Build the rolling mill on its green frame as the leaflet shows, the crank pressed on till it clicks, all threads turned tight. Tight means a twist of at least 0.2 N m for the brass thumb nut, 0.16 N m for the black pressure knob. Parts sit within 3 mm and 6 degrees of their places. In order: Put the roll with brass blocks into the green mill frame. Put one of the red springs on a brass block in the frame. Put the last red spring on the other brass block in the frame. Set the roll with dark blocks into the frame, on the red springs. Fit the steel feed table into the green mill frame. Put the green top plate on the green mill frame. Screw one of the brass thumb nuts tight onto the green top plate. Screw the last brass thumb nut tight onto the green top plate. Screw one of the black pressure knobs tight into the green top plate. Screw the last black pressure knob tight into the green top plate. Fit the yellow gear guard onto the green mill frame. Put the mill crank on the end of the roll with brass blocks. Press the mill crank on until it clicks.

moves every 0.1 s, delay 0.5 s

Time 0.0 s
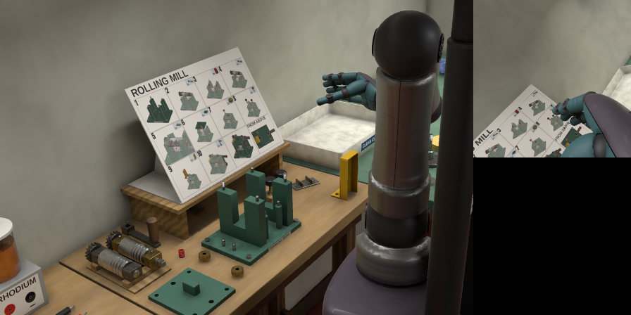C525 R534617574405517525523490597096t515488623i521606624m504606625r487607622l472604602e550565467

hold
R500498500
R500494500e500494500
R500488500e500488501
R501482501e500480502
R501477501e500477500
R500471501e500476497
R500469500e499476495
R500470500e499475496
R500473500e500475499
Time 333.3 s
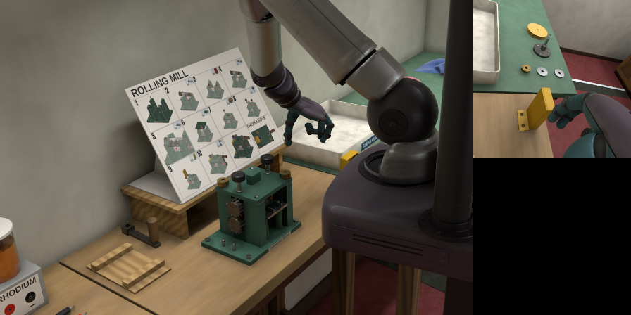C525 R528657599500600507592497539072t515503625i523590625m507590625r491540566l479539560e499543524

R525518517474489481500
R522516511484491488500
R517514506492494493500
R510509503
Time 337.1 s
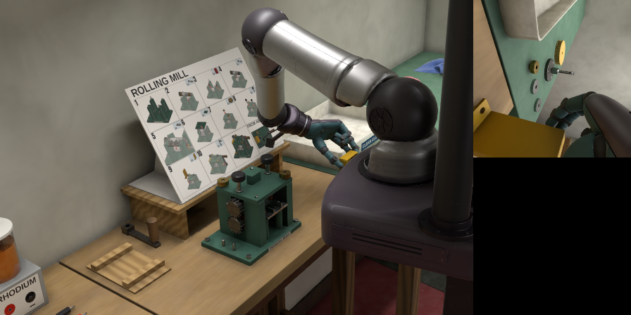C525 R553677610561562450563500577056t515509625i523580625m507580625r491540566l479539560e502577553

Ri499490499m499490498r500500497l501500497
Rt501521497i499488498m499488497r500500497l501500498
Rl501500498
Rr499500497l500500498
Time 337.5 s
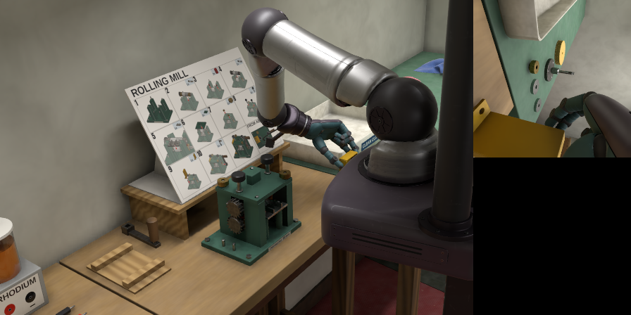C525 R553677610561562450563500577054t515511624i524580625m507579625r491540565l479539559e502577553

hold
Ri499489499m500489498r500500497l500500498
R501498499
R499494500r500501498l500501498
R498490501
R497487502
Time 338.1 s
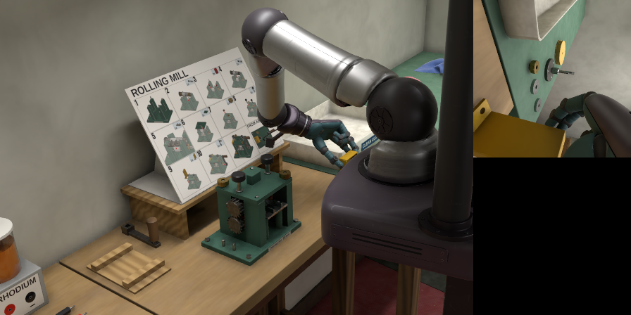C525 R553677610561562450563500577052t515511624i524578625m506578625r490540560l479539554e502577553

R497487502t500522497r500501499l500501499
R498490501
hold
Rr499502499
hold
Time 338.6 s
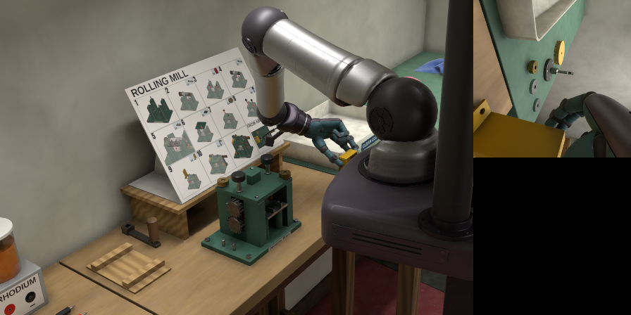C525 R552675610561562450563500577052t516511624i524579625m506578625r490540557l479540552e502576553

hold
R498490499500499500500
R495480498500498500500
R490465490500495500500
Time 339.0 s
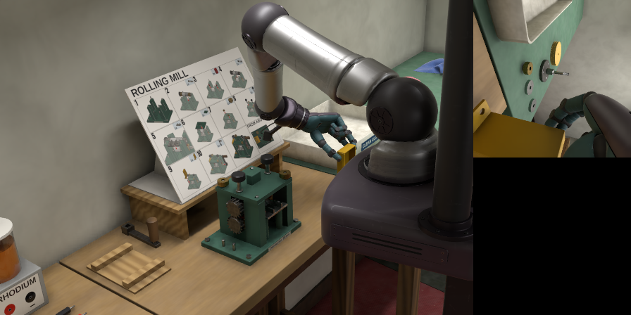C525 R551672611561562450563500577052t515511624i524579625m506578625r490542556l478541551e502574552

R486456480500492500500
R482451465500487500500
R480452453500484500500e490440444
R476457443499481500500
R473462439499479500500
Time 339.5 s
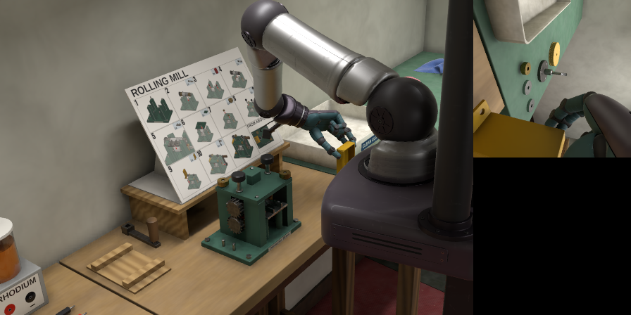C525 R550669611562562451562500578052t515511624i524579625m506578625r490543556l478541551e501569550

R469468437499478500500
R466473436500477500500
R462478437500476500500
R459481438499475500500e520467439
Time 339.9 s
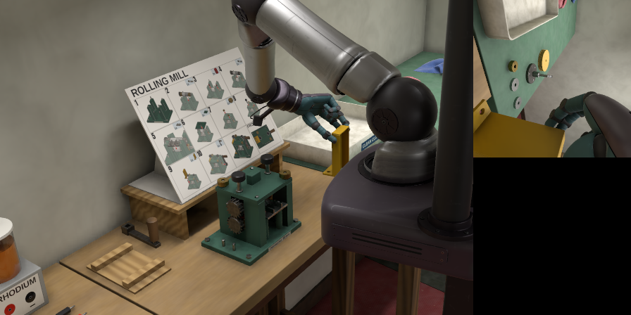C525 R544652599569562462549500587052t515511624i524579625m506578625r490543556l478541551e498549531

R455485440499474500500e524472447
R452489443499474500500
R449493446499474500500
R446497448499474500500
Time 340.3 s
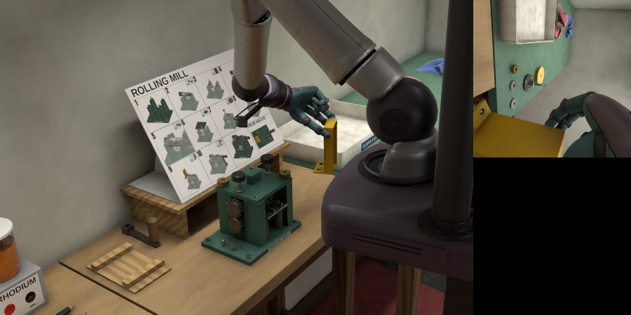C525 R534641578576562482523500597052t515511624i524579625m506578625r490543556l478541551e499534506

R443501452500474500500
R442506455500474500500
R440511461500475500500
R438517467499476500500
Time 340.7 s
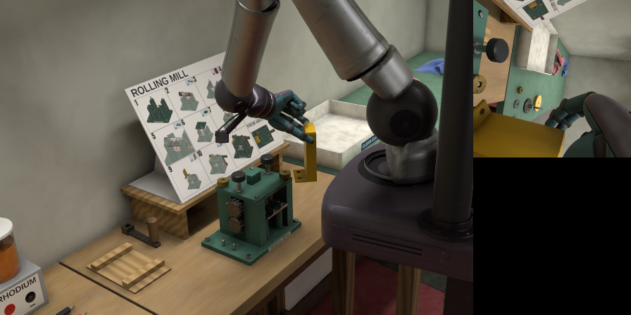C525 R518636558578562506492500600052t515511624i524579625m506578625r490543556l478541551e507525489

R439525476499477500500
R443534486499477501500
R456544503499479501500
R472551519499481501500e460540494
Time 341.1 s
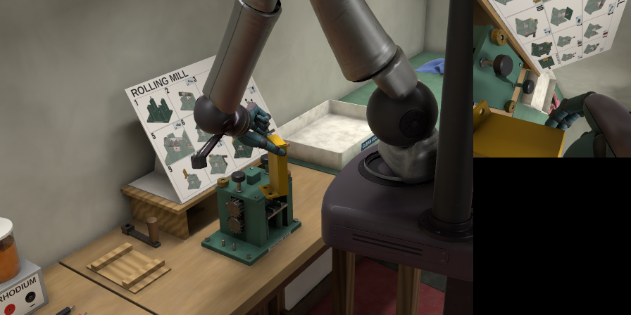C525 R497637542573561531461500592052t515511624i524578625m506578625r490543556l478541551e508525478

R493551530500485501500e462541498
R508545534500488501500e468538499
R516533529499492500500e477529500
R515522522499495500500
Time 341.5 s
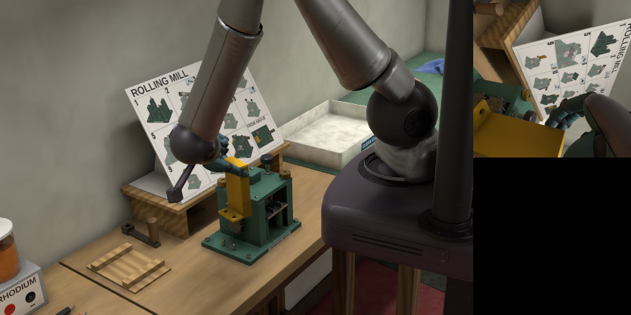C525 R476646534561562550437501577052t515511624i524578625m506578625r490543556l478541551e498534472

R510511512
hold
hold
hold
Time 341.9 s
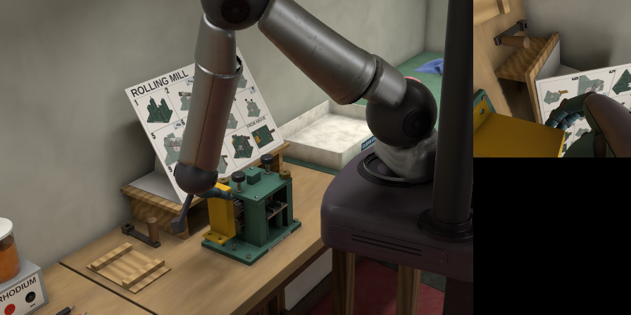C525 R471664544551562560424501565052t515511624i524578625m506578625r490543556l478541551e486548471

hold
hold
R502499502
hold
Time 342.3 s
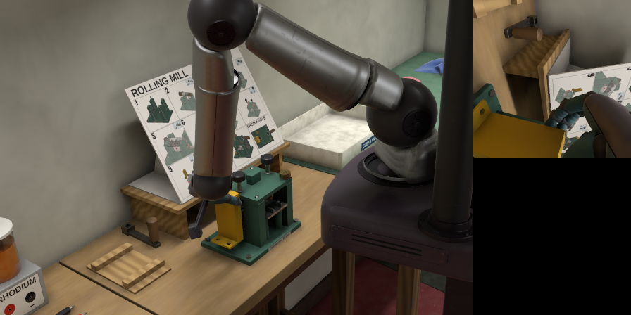C525 R474668548550562561422502562052t515511624i524578625m506578625r490543556l478541551e484551471

R502499502
hold
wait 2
R504500503500500501500
R506501506
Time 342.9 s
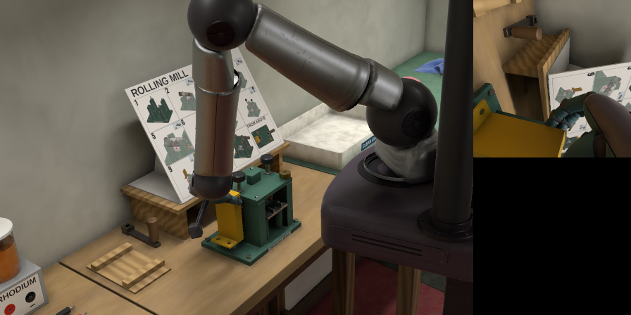C525 R474668548550562561422501562052t515511624i524578625m506578625r490543556l478541551e484551472

R508502508500501501500
R508502508
R507503506
R505504505
R503505503
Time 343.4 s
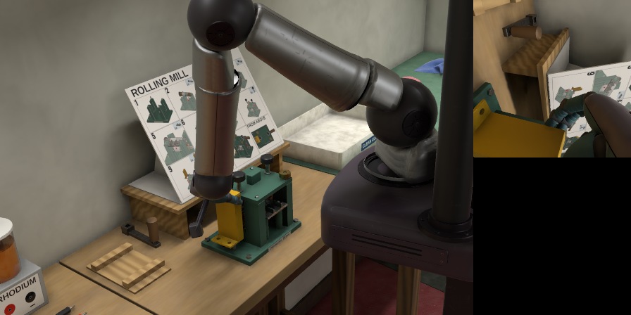C525 R475668549549562561422501562052t515511624i524578625m506578625r490543556l478541551e483551472

R502506501
R502507500
R502508500
R501508501
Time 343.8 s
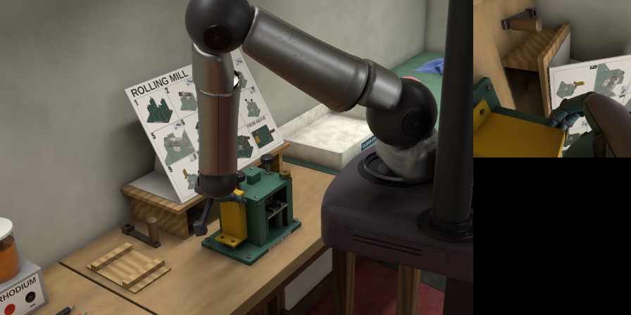C525 R477669552550563560422501563052t515511624i524578625m506578625r490543556l478541551e482552473

R501508501
R501506501
R501503500
hold
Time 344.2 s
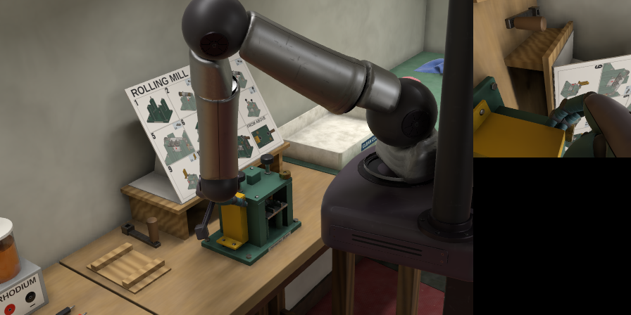C525 R477672552550562560422501563052t515511624i524578625m506578625r490543556l478541551e481555473

hold
hold
Rt501511500i500494500m500494499
Rt501500500i500499500m500499500
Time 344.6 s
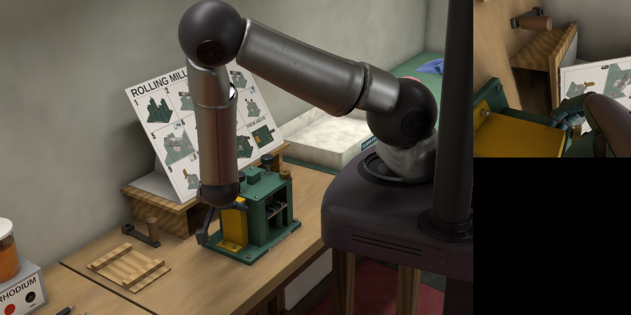C525 R477674552550562560422500563052t515511624i524578625m506578625r490543556l478541551e479557473

Rt500498500i500502500m500502500
Rt500497500i500505500m500504500
Rt500494500i500510500m500510500r500499502l500499502
Ri500508500r500497503l501497503
Rt500498500m500505500r500498506l501498505
Ri500501500r500499504
R500498498t501502500r500500503
R497495495r500500502l500500502
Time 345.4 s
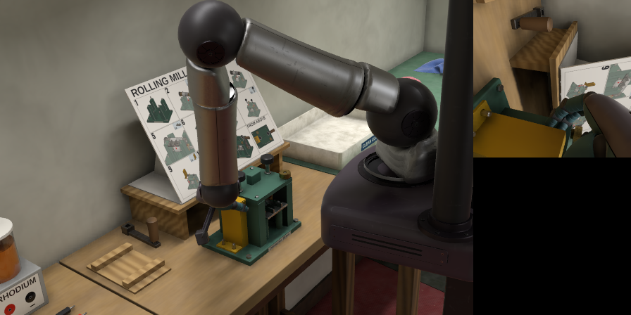C525 R477674552550563560422501563062t514506625i524584626m506583626r490542556l478541551e479557473

R493492491r500500502
R490489487r500500502l500500502
R489488486r500500502
R491489487r500500502l501500502
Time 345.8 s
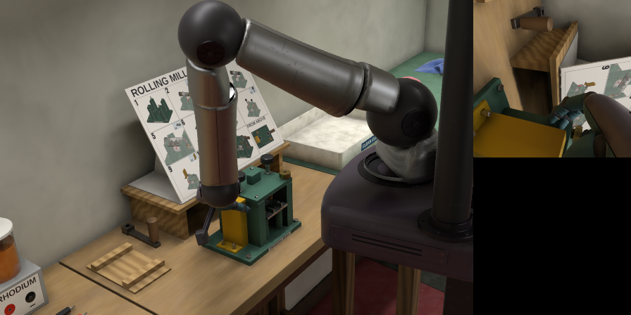C525 R477674552550563560422501563069t515504624i524589626m506588626r490540562l479539556e479557473

R494492491r500500502
R497496495
hold
hold
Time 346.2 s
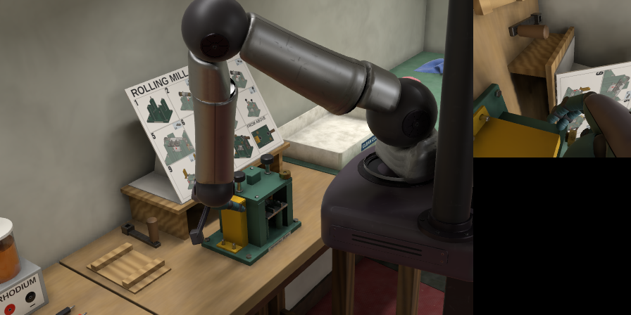C525 R474671548549563560422501563068t515505624i524589626m506588626r490540564l478539558e482554471

hold
R492497499500498501500t500506500i500495500m500494500
R483496498500495503500t500512500i500489500m500488500
R473496500499489510500i500489500m500488500
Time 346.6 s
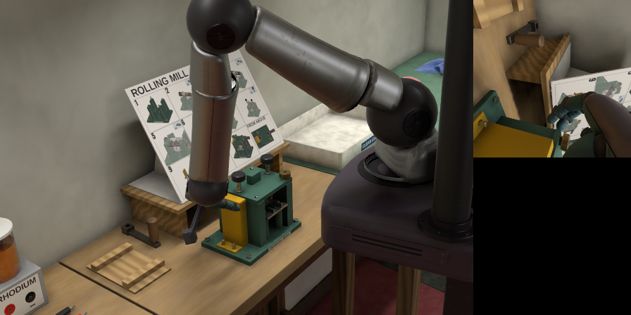C525 R472669545550563560422501563068t515505624i524589626m506588626r490540566l479539560e483552471

R469498504497482516500t500505500m500497500e500502496
R465502507496477519500t500504499m500498499r500500499l500500499e495504509
R462506509495474519500t500501500i500496500m500496500r501500500l500501500e491504534
R454511510497477513500t500503500r500500501e488508541
R444515511500487501500t500504500m500498500r499500500e486519521
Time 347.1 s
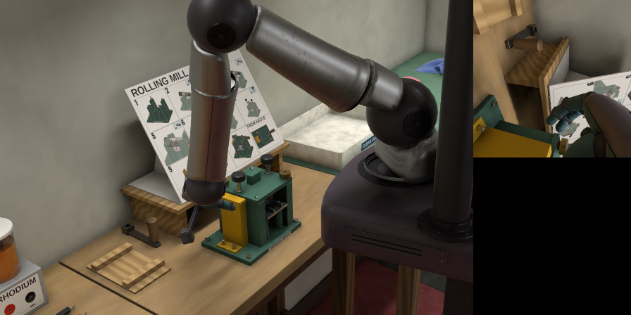C525 R467668545546564562420499560053t515513625i524581626m506580626r490540566l479539560e484551469

R440517512504497489500t500513498i499493499m500495498r500500497l500500498e484529497
R445516510506505483500t500502500i500498500m500499500r500500499l500499500e484533490
R455516507505507483500t500498500i500501500m500501500r500500501
R468517506502506488500m500502501
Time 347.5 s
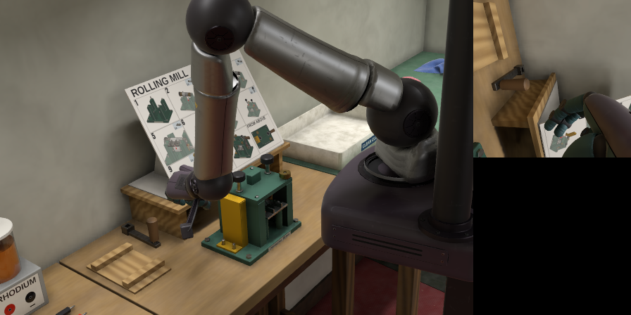C525 R453669547515573567409483538042t515517624i524575626m506575625r490540566l479539559e481553477

R480516506501503493500r500500501
R491511505
hold
hold
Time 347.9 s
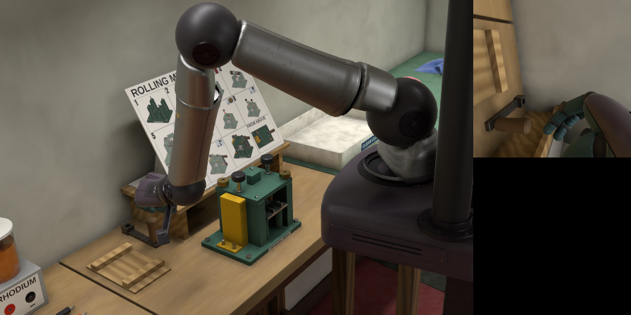C525 R434675551520567571406492534031t515525624i523570625m506572625r490540565l479539559e476563476

R501499500
hold
R501501501
R502506504
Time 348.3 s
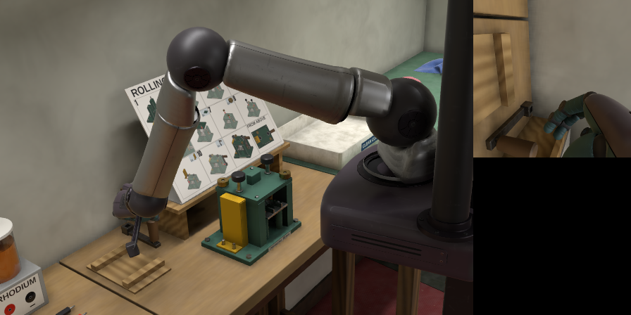C525 R427680553529564571407500538037t515521624i524573625m506573625r490540566l479539560e473569478

R504514507
R505521510
R506525511499499500500
R505523510
R505519509
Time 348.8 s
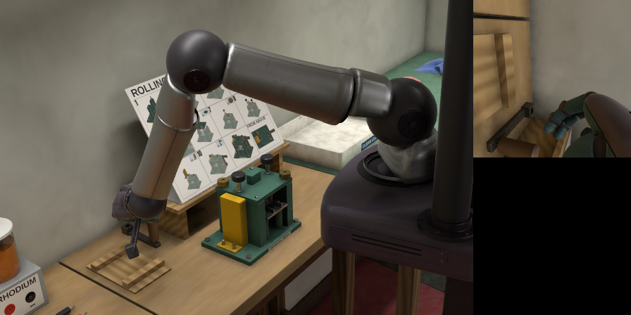C525 R427681553529564571407500538038t515520624i524573625m506573625r490540566l479539560e473570478

R504514507
R504511506
hold
hold
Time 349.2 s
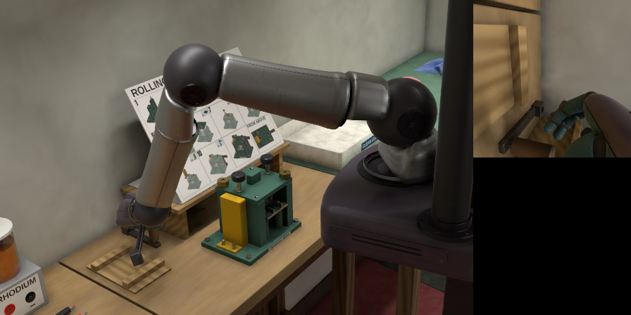C525 R428689557529564571407500537038t515520624i524573625m506573625r490540566l479539560e471576480

R501500500
hold
hold
hold
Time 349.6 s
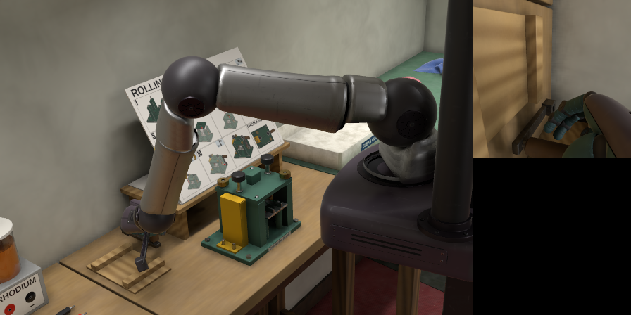C525 R429693559529565571407500537038t515520624i524573625m506573625r490540566l479539560e470581481

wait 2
R502499501t500504501i500495500m500495500
hold
Rt500505500i500495500m500495500
Rt500506500i500495500m500495500
Rt500505500i500495500m500495500
Rt500504500i500495500m500495500
Rt500505500i500495500m500495500
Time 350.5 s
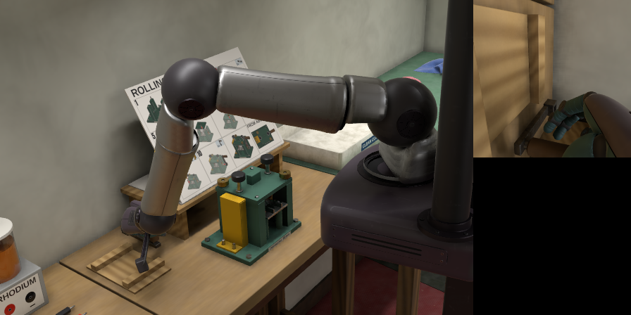C525 R429694559528565571407500537034t515522624i524571625m506571625r490540566l479539560e470581481

Rt499500500i500494500m500499500
Rt500506498i500497499m500497498
Rt501515496i499495498m500494497r500500497l501501498
Rt502522493i498493497m500491496
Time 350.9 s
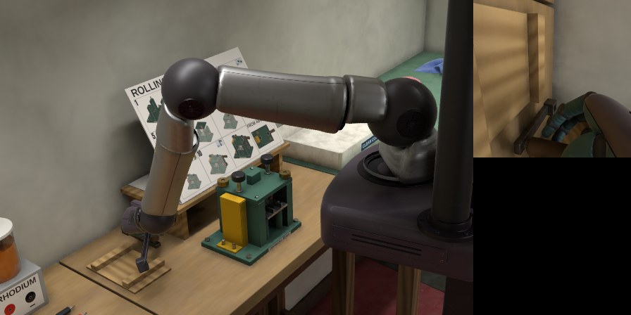C525 R429694559528565571407500537021t515528625i524564626m506564625r490540566l479539560e470581481

Rt502517495i499493498m500493498r500500497l501500497
Rt502517495i499492497m500492497r500500497l501500497
Rm499491497r500500497
Ri498491497r500500497l500500498
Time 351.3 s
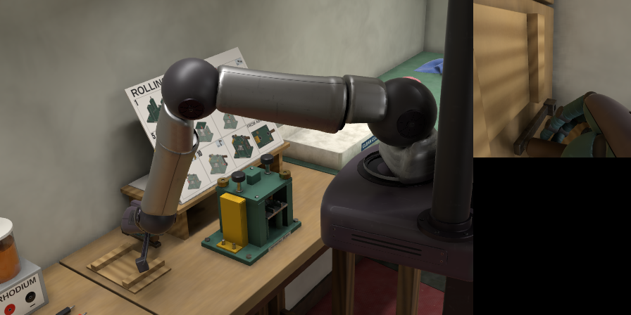C525 R429694559528565571407500537019t515528625i524562626m506563625r490540566l479539560e470581481

Rt501518494r500500497l500500498
Rm500491496l500500498
Rt502519494r500501497l500501498
Rl500501498
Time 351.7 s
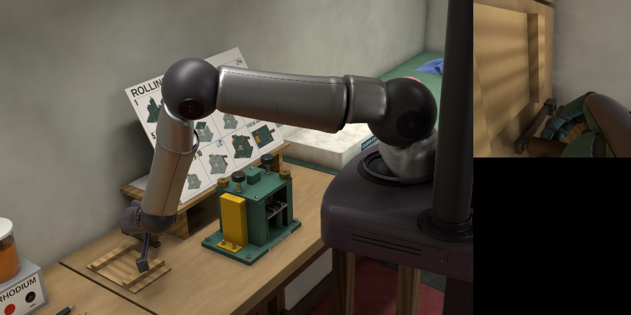C525 R429694559528565571407500537017t515530624i524562625m507563625r490540562l479539556e470581481

R501495499t502519494i499490497m500490496
R500490497t502520494r499501499l500501499
R499486496t502520493l500501499
R499484495t502521493m499489495r500501499
R500484496t502523492i498489496m499488494r500502499l500501499
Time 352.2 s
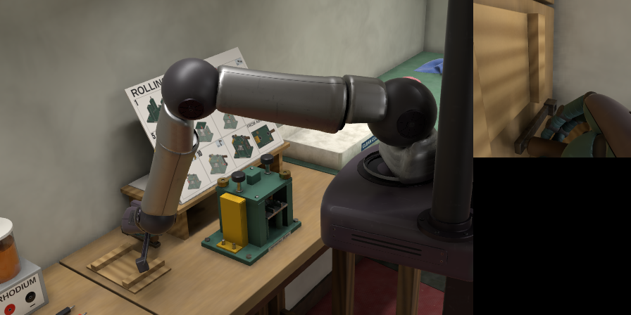C525 R429694559528565571407500537017t515530624i523562625m506562625r490540558l479540553e470581481

R500486496
R500490498
R501494499t503523492
hold
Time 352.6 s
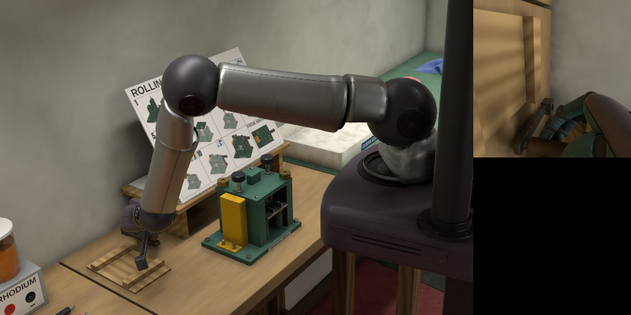C525 R428691558528565571407500537017t515530624i524562625m507563626r490541557l478541551e470577480

hold
hold
R501489496
R502478491
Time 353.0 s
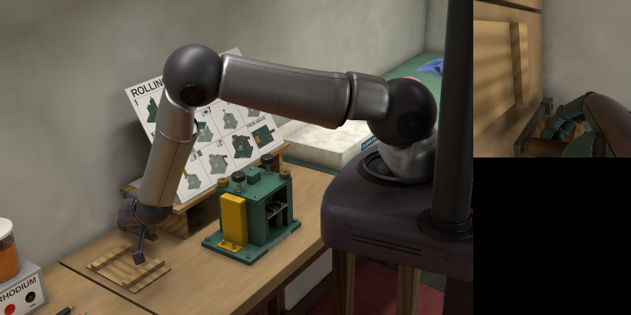C525 R428687556528565571407500537016t515531624i524561625m507563626r490543556l478542551e471574480

R504460484
R509447479t504523492m499487494
R517437477
R526434478
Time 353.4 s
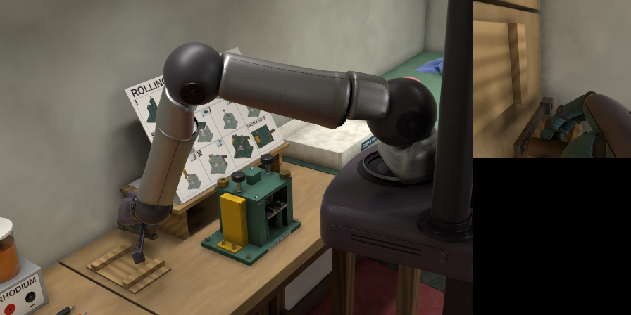C525 R428686556529565571407501537016t515531624i524561625m507563626r490543556l478542551e471574479

R537434481500501500500
R545437484
R553441490498503499500
R558445495495506498500
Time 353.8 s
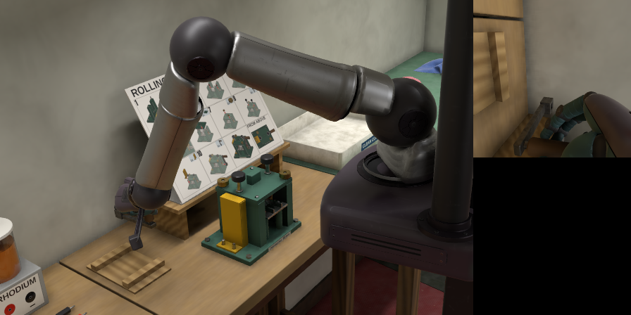C525 R430670550528565571407500537016t515531624i524561625m507563626r490543556l478542551e478558475

R562449504491510496500
R564454510486514495500
R565459519482517493500t505523492
R566464526479520493500
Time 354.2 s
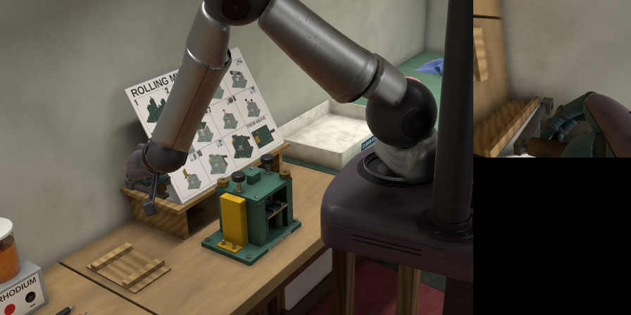C525 R444648544529565570407501537016t515531624i524561625m507563626r490543556l478542551e495537472

R565470535476523493500
R564475542473525493500
R561482550470526494500
R559489556469527495500
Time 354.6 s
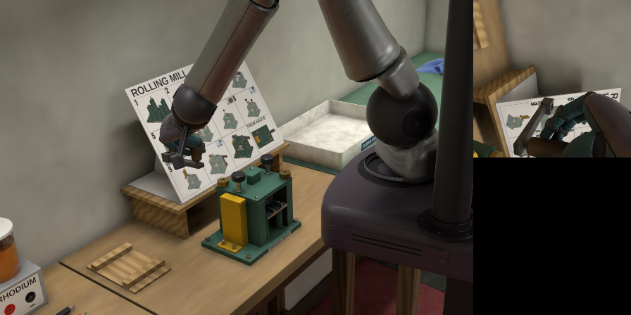C525 R466632546542572555414512550016t516530624i524561625m507563625r490543556l478542551e518519481

R557497561468528496500
R554504564468528498500
R552512566468528499500
R550519567469527500500
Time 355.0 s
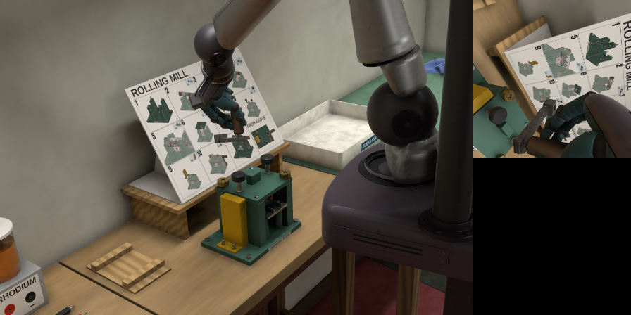C525 R489623558559579517433537565016t517530624i524562625m507562625r490543556l478542551e532514492

R549527565471526501500t501522492
R547534563472525502500
R542543558474523503500
R534551552476521504500
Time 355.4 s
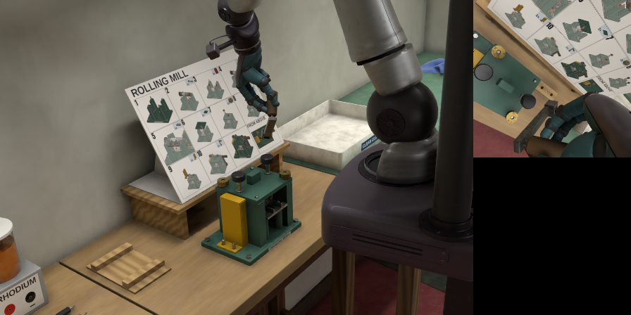C525 R507624578560573466458565564016t518531624i524562625m507562625r490543556l478542551e524521513

R516561536479520504500
R498565517481518504500
R481557494485514504500
R471544478488511503500
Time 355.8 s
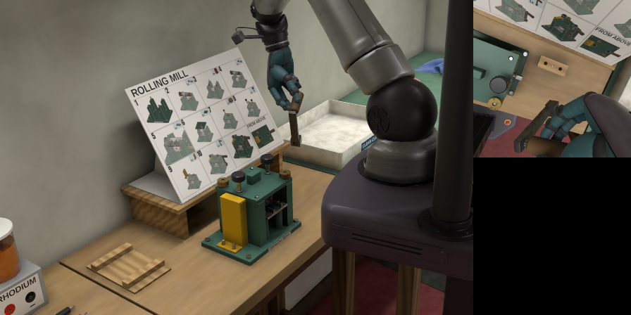C525 R522634600543554427474584547016t517531624i524562625m507562625r490543556l478542551e522544547

R472527473493507502500
R479517477495505501500
R489507486
R495503493
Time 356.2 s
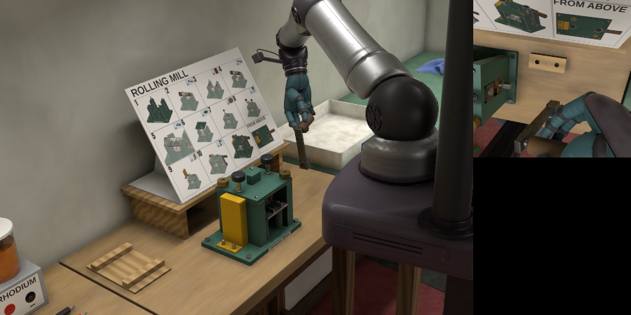C525 R523655608523535409479593531016t517531624i524562625m507562625r490543556l478542551e530574567

hold
hold
hold
hold
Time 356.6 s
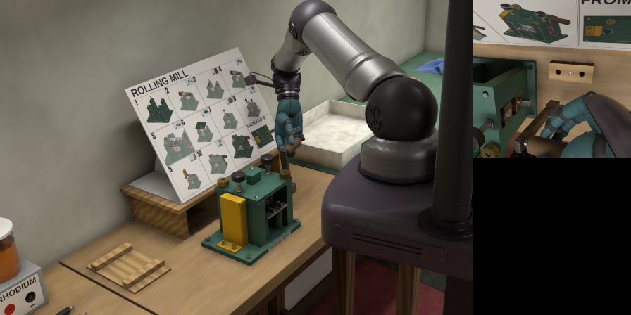C525 R515663600515528405479595525016t517531624i524562625m507562625r490543556l478542551e527577567

Rt500522492m499489495
R500498498
R500498497
hold
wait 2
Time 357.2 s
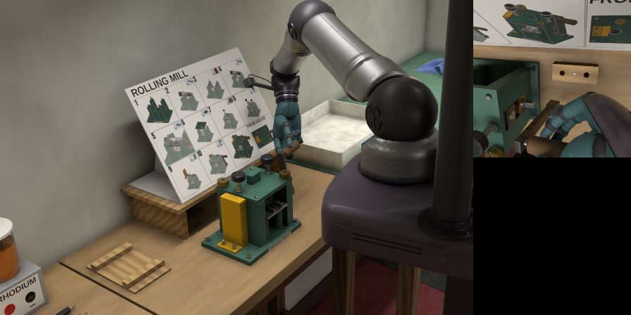C525 R514663600515528405479595525016t517531624i524562625m507562625r490543556l478542551e527577567

R501498498498501504500
R501498498497502507500
R501498497496502509500
R499497495496502508500
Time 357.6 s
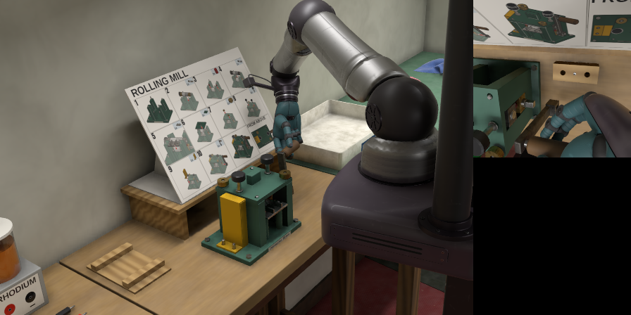C525 R514663599515528405479595525016t516531624i524562625m507562625r490543556l478542551e527577567

R497498493
R496498492
hold
R498499496
hold
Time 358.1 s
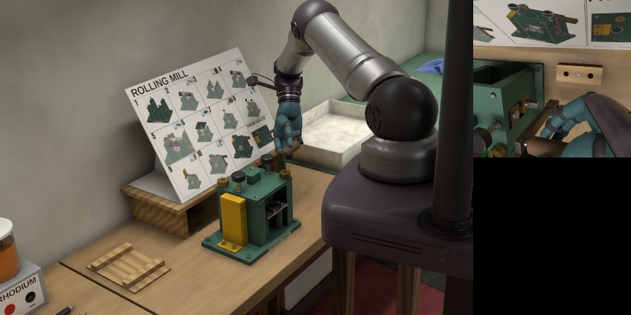C525 R514663599511526404473594522016t516531624i524562625m507562625r490543556l478542551e530578568

hold
hold
R499498497
R498498496
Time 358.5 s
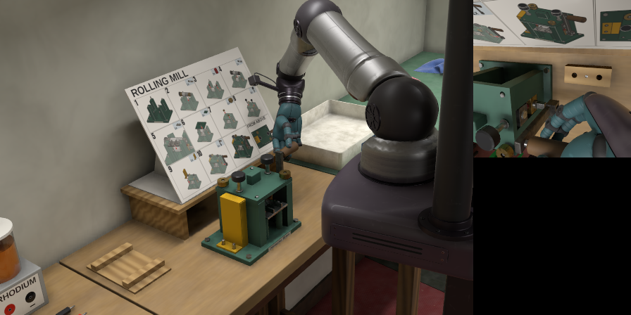C525 R513662597510524403470593520016t516531624i524562625m507562625r490543556l478542551e530577568

R497498495
R497499495
R496499494
R496499494
R497498495
